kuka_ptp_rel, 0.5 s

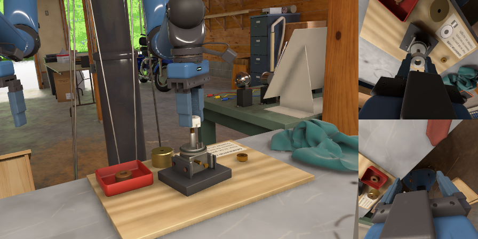R joints -19 23 85 0 -108 19, 545 -59 181, 0 0 -100, 0 -100 0, 94. L joints 18 12 97 0 -109 -135, 481 349 156, 0 0 -100, -90 44 0, 38. Torso joints 797. Base. Camera 1142 410 334, -96 -13 -26, -11 99 -6

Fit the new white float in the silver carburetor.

L: PTP_REL {A1 0.09, A2 -0.78, A3 -4.39, A4 0.02, A5 5.15, A6 -0.65}
L: GRIP(33.1)
